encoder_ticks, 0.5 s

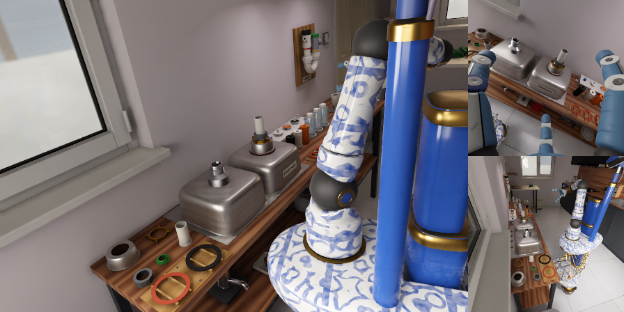R joints 140 14 19 97 56 107 -18, 53 -366 419, 94 -5 -33, -12 -97 -20, 142, tips 0 -82 147, 71 41 147, -71 41 147. Torso joints 469. Base. Camera -7 677 688, 39 -82 -42, -92 -36 -14
3646,2209,2265,3154,2685,3262,1846,142,0,-82,147,71,41,147,-71,41,147,469,0,0,2048

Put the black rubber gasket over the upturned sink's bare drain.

3386,2199,2239,3181,2589,3178,1934,142,0,-82,147,71,41,147,-71,41,147,468,0,0,2048
